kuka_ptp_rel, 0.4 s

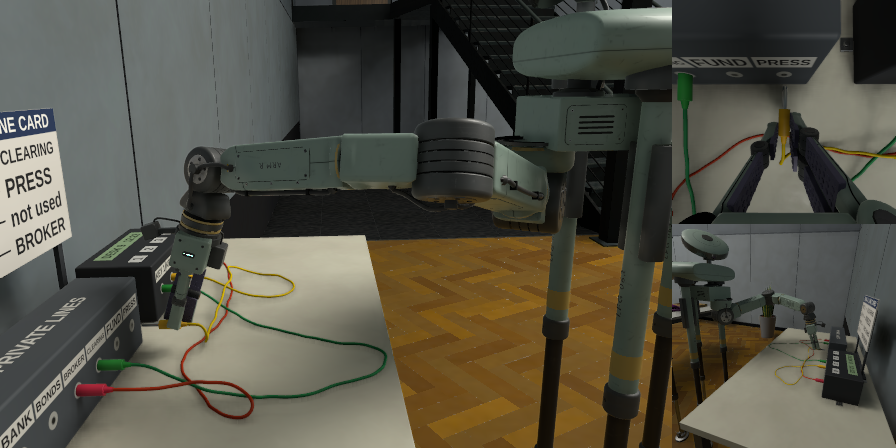R joints -61 108 95 95 83 69 -35, 824 116 66, 32 0 -95, 0 -100 0, 14. Torso joints 618. Base. Camera 567 922 417, 0 -97 -25, -100 1 -2

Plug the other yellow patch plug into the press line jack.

PTP_REL {A1 0.74, A2 -0.07, A3 0.30, A4 -1.07, A5 0.03, A6 0.00, A7 -0.20}
GRIP(0.1)
